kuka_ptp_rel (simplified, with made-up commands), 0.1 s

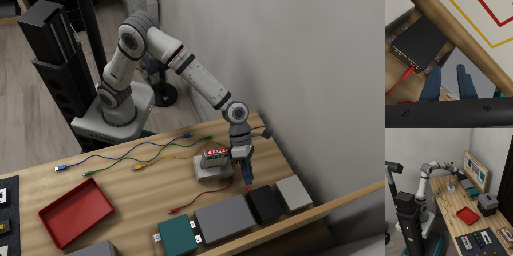R joints 14 19 98 122 -34 31, 661 -261 169, 47 -60 -65, -23 -79 57, 23. Torso joints 274. Base. Camera 499 -635 940, -7 55 -84, 96 26 9

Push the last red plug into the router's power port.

PTP_REL {A1 1.87, A2 -1.58, A3 2.31, A4 -3.16, A5 4.04, A6 -3.68}
